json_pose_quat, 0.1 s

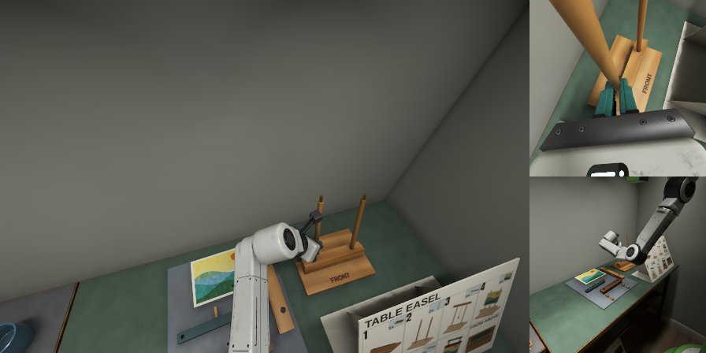R 783 45 142, 34 -57 -75, -69 -69 21, 13. Base. Camera 522 196 721, 68 0 -73, 1 -100 0
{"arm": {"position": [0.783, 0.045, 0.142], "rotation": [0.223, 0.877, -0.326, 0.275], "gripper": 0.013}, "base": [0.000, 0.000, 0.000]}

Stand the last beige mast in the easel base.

{"arm": {"position": [0.781, 0.044, 0.137], "gripper": 0.007}}
